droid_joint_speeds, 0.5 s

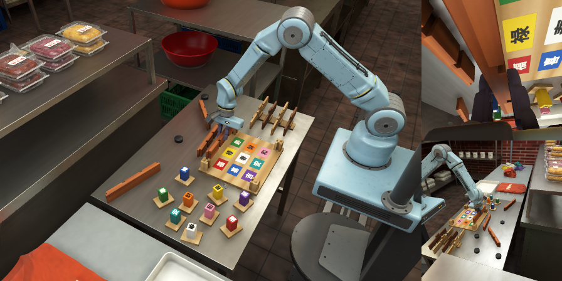R joints -13 49 -5 102 29 37 57, 575 138 86, 0 28 -96, -100 1 0, 17. Torso joints 503. Camera 142 1046 938, 35 -67 -66, -88 -48 3

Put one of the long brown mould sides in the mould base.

[0.05, 0.02, 0.05, -0.01, 0.04, -0.01, -0.05, 0.88, 0.000]
